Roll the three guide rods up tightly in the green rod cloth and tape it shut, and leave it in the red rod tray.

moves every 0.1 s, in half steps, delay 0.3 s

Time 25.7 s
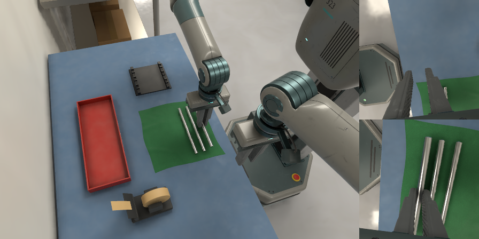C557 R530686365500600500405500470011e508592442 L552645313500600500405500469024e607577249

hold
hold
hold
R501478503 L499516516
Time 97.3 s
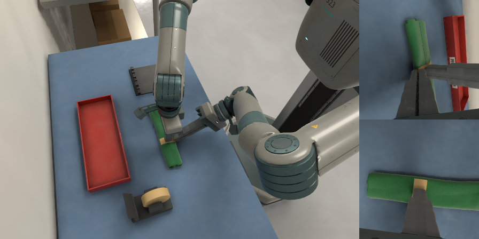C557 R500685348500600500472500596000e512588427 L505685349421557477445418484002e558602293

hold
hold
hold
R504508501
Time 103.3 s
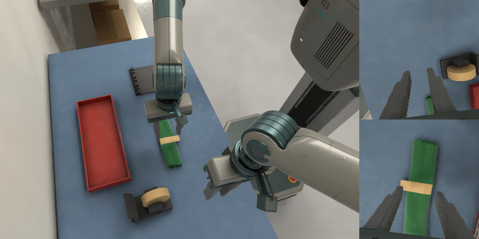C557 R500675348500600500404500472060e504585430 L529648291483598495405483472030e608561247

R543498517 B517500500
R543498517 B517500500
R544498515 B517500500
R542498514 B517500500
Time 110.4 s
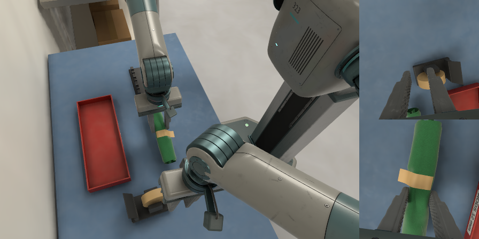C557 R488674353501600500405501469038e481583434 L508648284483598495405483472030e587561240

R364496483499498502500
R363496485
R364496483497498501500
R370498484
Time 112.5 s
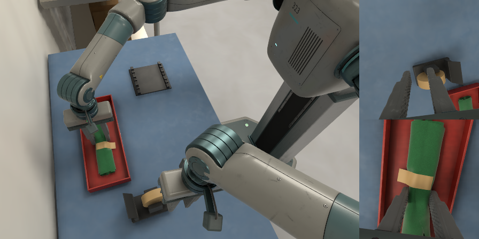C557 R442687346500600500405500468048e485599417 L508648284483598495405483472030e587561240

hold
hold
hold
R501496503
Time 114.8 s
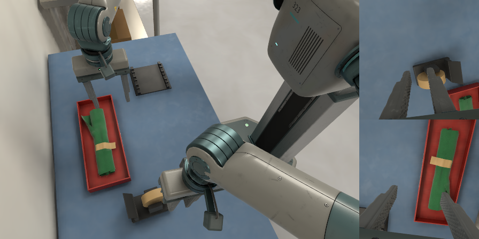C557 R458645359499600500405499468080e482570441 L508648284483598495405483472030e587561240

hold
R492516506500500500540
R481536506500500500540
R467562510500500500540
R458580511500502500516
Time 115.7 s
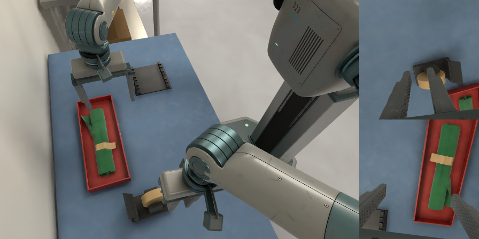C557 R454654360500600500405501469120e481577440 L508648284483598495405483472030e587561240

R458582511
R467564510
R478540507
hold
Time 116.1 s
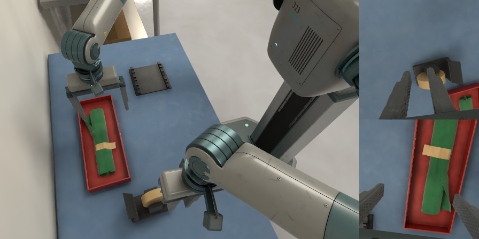C557 R446669362501600500405501469128e480587438 L508648284483598495405483472030e587561240

hold
hold
hold
R509510492
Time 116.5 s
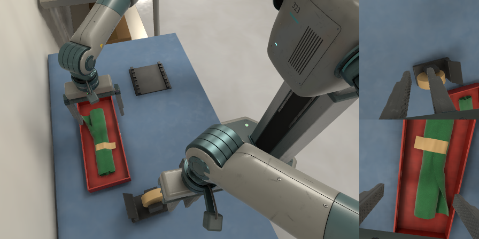C557 R442676363500600500405500469128e480590437 L508648284483598495405483472030e587561240

R514522484
R517532480
R513534486
R508532494e503514484
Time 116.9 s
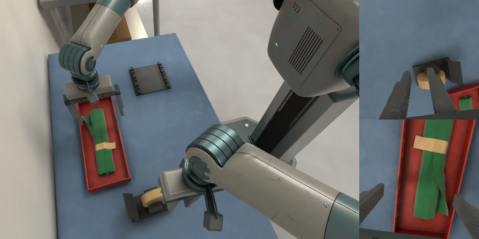C557 R442677362500600500405500469128e480591436 L508648284483598495405483472030e587561240

R504530499e503518491
R504526508e501514496
R504520514
R503512522
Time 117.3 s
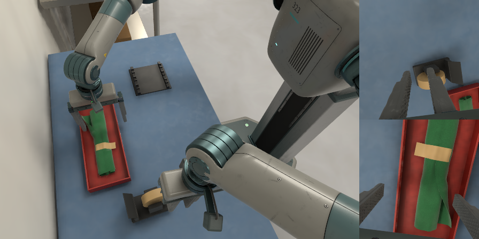C557 R444682359500600500405500469128e480594434 L508648284483598495405483472030e587561240

R504504527
R504498533
R503496535
R502494532
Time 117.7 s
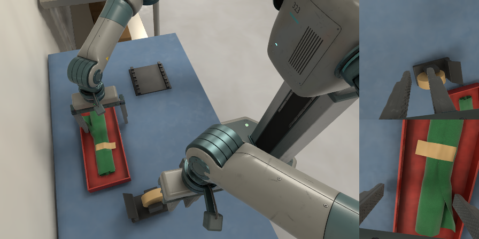C557 R444686361500600500405500469128e480595436 L508648284483598495405483472030e587561240

R500494532
R500492530
R502492530
R505488529
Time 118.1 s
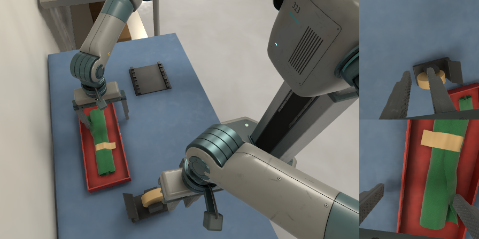C557 R444685366500600500405500469128e480594441 L508648284483598495405483472030e587561240

R509488524
R514488522
R517494518
R518500515
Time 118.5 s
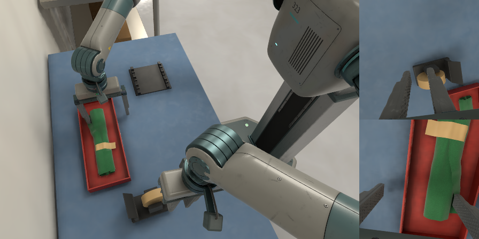C557 R445684371500600500405500469128e479593446 L508648284483598495405483472030e587561240

R516504510
R511504506
R507502504
hold
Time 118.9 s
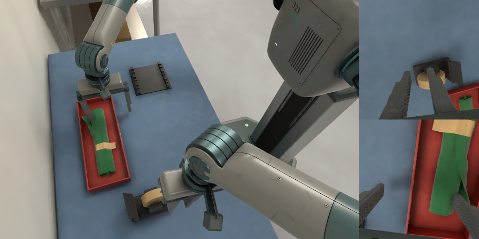C557 R447684373500600500405500469128e479592449 L508648284483598495405483472030e587561240

hold
R499498508
R497498516
R495494520
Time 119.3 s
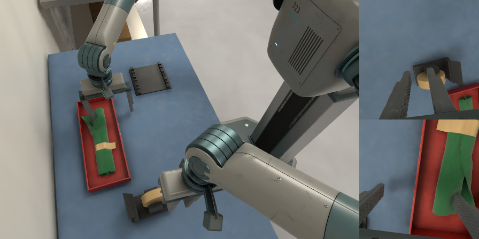C557 R448684374500600500405500469128e479592449 L508648284483598495405483472030e587561240

R495488520
R498478512
R499470502
R498460482
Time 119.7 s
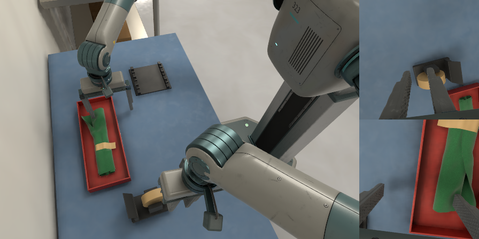C557 R447684376500600500405500469128e479592451 L508648284483598495405483472030e587561240

R495454465
R491454453
R491458453
R494472468
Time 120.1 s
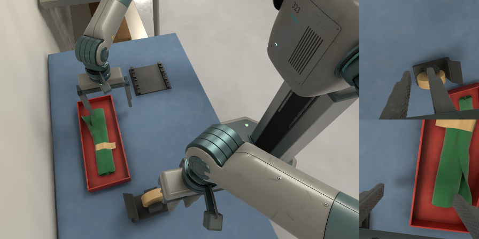C557 R446679374500600500405500469128e479589450 L508648284483598495405483472030e587561240

hold
hold
hold
hold
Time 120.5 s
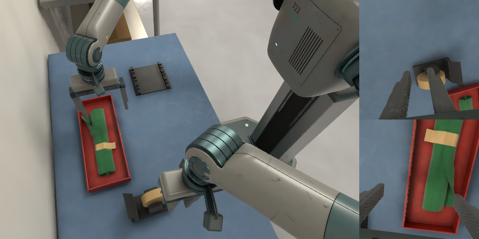C557 R445674368500600500405500469128e479587444 L508648284483598495405483472030e587561240

hold
R502500494500484500482
R501502485500464500500
R500502475500442500500
R498504468500428500500
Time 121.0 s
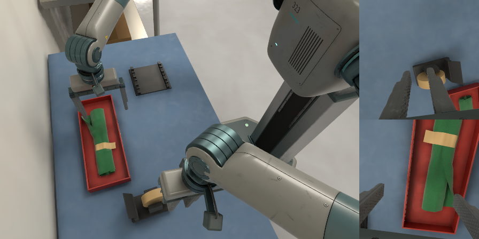C557 R445673368500600500405500469126e479587444 L508648284483598495405483472030e587561240

R498504463500418500500
R498504461497414501500
R498504461497412501500
R500506462497412501500
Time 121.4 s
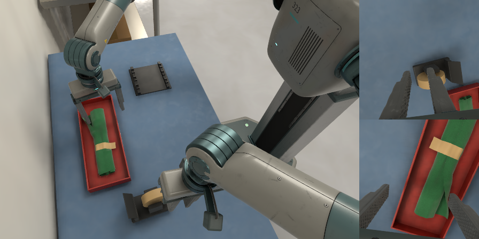C557 R445674363500600500419501441110e480589438 L508648284483598495405483472030e587561240

R498506461500414500500
R498506461500414500500
R498504461500414500500
R498504461499414502500
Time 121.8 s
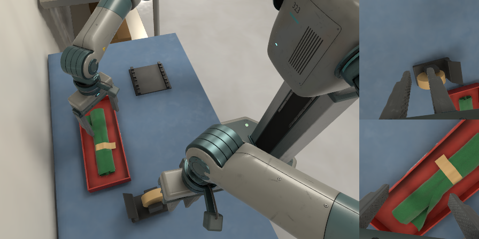C557 R444675357500600500456500410110e481592432 L508648284483598495405483472030e587561240

R500508464499418502500
R500514468499426502500
R501528479499448502500
R499538489
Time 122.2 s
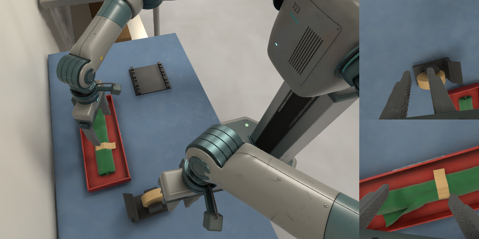C557 R444676350501600500502500400110e482594425 L508648284483598495405483472030e587561240

R501536498500488500500
R501528503
R501518503
R501514503
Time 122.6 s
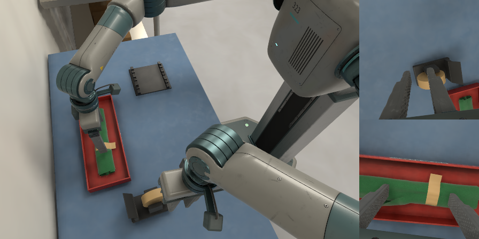C557 R444681346500600500530500405110e484598421 L508648284483598495405483472030e587561240

R502512501
R502512501
hold
hold
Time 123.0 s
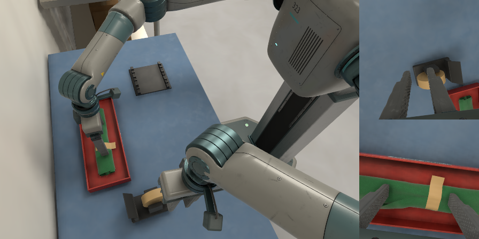C557 R443684346500600500531500405110e484600420 L508648284483598495405483472030e587561240

R496510501
R488510498
R482510496
R478510497
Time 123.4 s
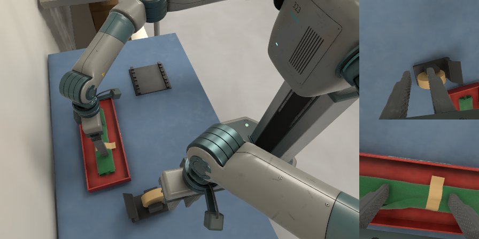C557 R443685346500600500531500405110e484600420 L508648284483598495405483472030e587561240

R476510496
R476510496
R476510496
R480508497
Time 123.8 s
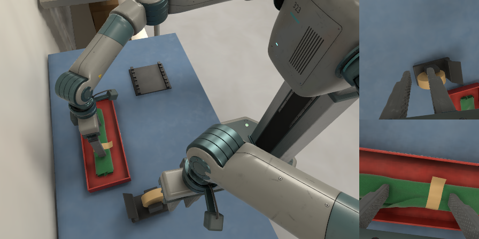C557 R440684345500600500531500405110e485601415 L508648284483598495405483472030e587561240

R489492501
R501478504
R516478508
R528486512
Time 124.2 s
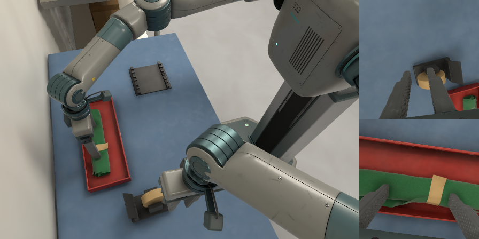C557 R437685344501600500531500405110e487602411 L508648284483598495405483472030e587561240

R528500512
R518510508
R509512505
R503514503
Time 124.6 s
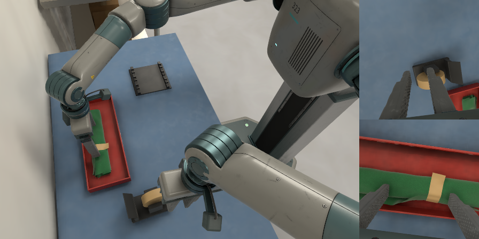C557 R438682345500600500531500405110e485600416 L508648284483598495405483472030e587561240

R503512503
R503512503
hold
R501510503
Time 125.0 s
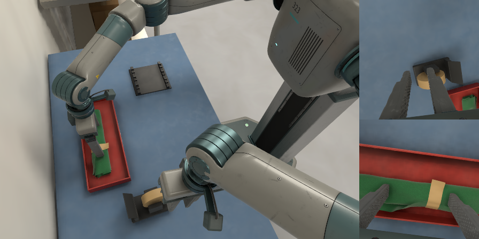C557 R440685345500600500531500405110e485601416 L508648284483598495405483472030e587561240

R496510501
R488510498
R482510498
R476510496
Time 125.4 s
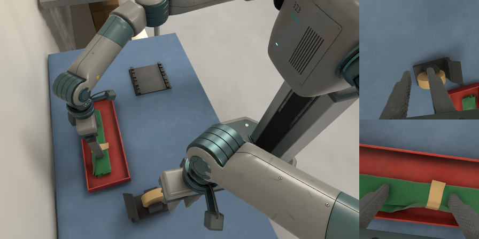C557 R440685345500600500531500405110e486601415 L508648284483598495405483472030e587561240

R476510496
R476510496
R477510494
R479510495
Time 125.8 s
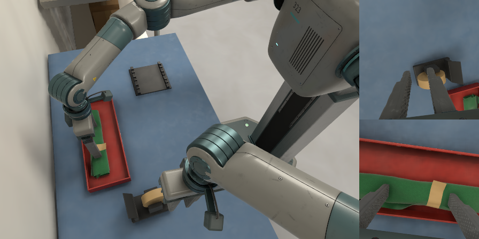C557 R437685344501600500531500405110e488602410 L508648284483598495405483472030e587561240

R486510497
R494510500
hold
hold
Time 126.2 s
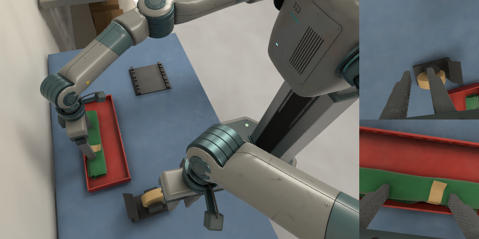C557 R433685343501600500531500405110e491603403 L508648284483598495405483472030e587561240

hold
hold
hold
R503492505
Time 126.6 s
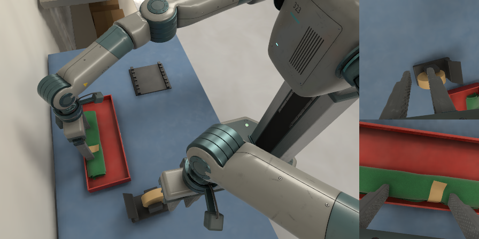C557 R432685343501600500531500405110e492604402 L508648284483598495405483472030e587561240

R503476503499500502490
R507466498499500502490
R513462494499500502490
R519470487500500500460
R522480484500500500460
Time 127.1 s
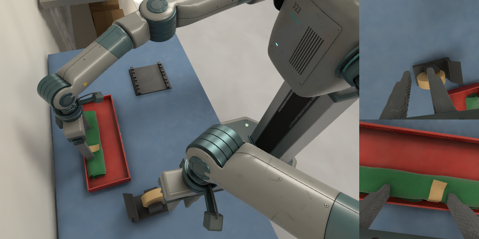C557 R432684342500600500531500405100e490602404 L507648284483599495405483472030e587561240

R524490481498500499460
R523496482498500499460
R522500484500500500473
R521506488500500500500
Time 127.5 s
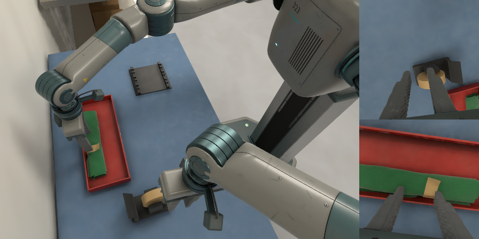C557 R434679340500600500531500405042e490600404 L508648284483598495405483472030e587561240

R518514491
R513522498
R508522501
R505518504
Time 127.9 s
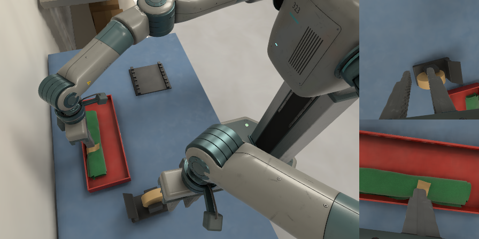C557 R437680337500600500531500405000e491600403 L508648284483598495405483472030e587561240

R503514503
R503512503
R503512503
R503512503
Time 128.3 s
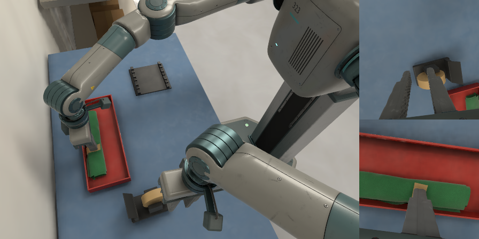C557 R438683337500600500531500405000e491602403 L508648284483598495405483472030e587561240

hold
hold
hold
hold
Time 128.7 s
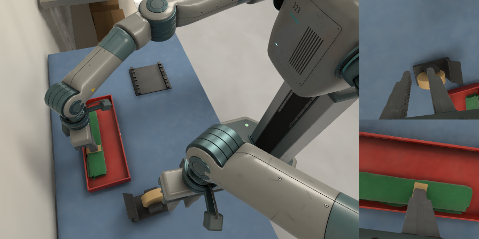C557 R438685336500600500531500405000e491603402 L508648284483598495405483472030e587561240

hold
R505490504
R505470504500500500540
R508446509500500500540
R511428517500500500540
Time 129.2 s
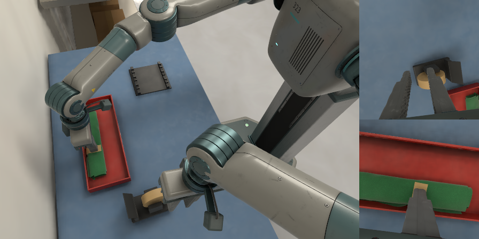C557 R438685336500600500531500405000e492603402 L508648284483598495405483472030e587561240

R526420536500500500540e469442568
R540420556498500499532e460434594
R553420575e458432619
R562420586
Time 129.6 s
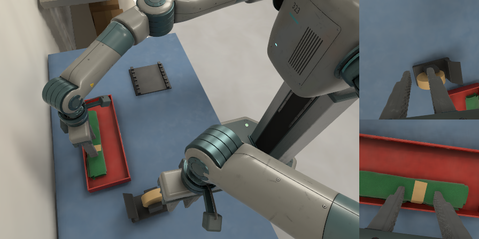C557 R439677337500600500531500405072e488596408 L508648284483599495405483472030e587561240

R566420592
R567420595
R569420595
R569422595
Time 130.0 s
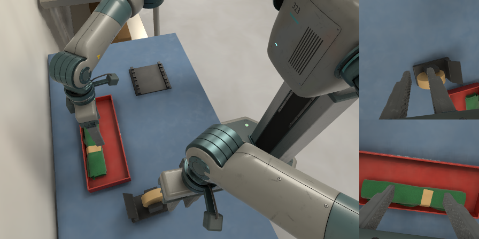C557 R447665348499600500531500405090e482585429 L508648284483598495405483472030e587561240

R567422595
R565424590
R554436577
R543450559
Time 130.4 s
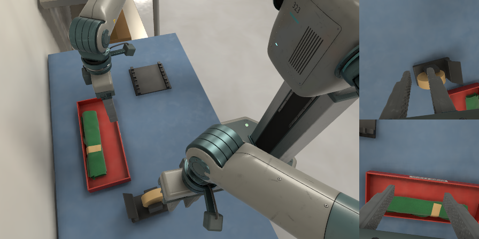C557 R457652363499600499531500405090e480576448 L508648284483598495405483472030e587561240

R528470537
hold
hold
hold
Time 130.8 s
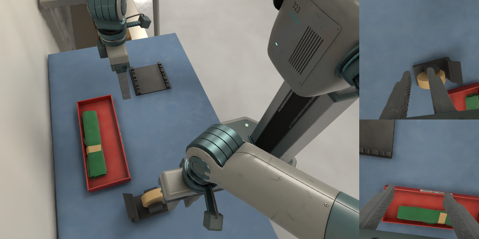C557 R465642375499600499531499405090e482571459 L508648284483598495405483472030e587561240

hold
hold
hold
R501498503
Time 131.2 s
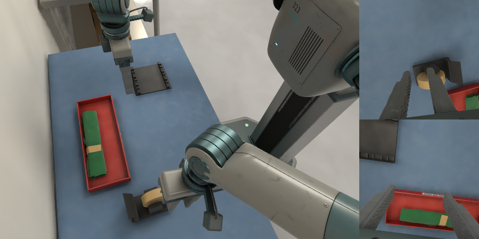C557 R466642376500600500531500405090e482570460 L508648284483598495405483472030e587561240

hold
hold
hold
hold
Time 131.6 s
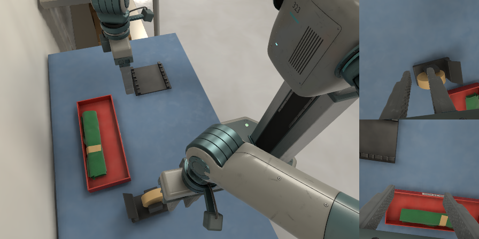C557 R466641376500600500531500405090e482570460 L508648284483598495405483472030e587561240

hold
hold
hold
hold
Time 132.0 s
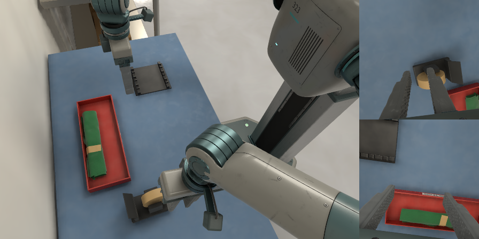C557 R466641376500600500531500405090e482570460 L508648284483598495405483472030e587561240

done
